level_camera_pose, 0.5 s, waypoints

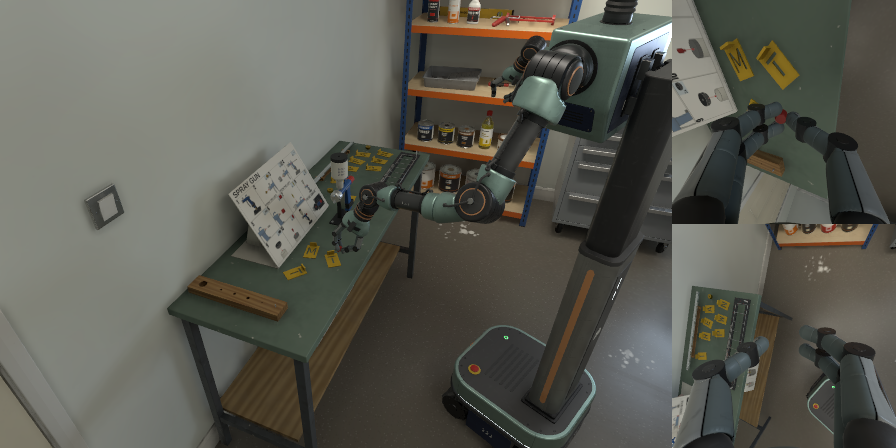R 636 610 1755, -20 86 46, 94 30 -14, 33, tips 0 -26 145, 12 25 147, -12 24 147. L -10 877 1141, -43 89 12, 73 42 -53, 1, tips 0 10 145, 12 -10 146, -12 -7 146. Base. Camera 979, -2 57 82, 100 3 0
R659653689480586546594530486033t500500500i500500500m500500500 L498719535457589512573542447001t500500500i500500500m500500500 B500500500

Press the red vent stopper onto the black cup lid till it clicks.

R658652688480586546594529486034m500500499 L497720535457590512574542447000t500492496i500511495m500502499 B493490500
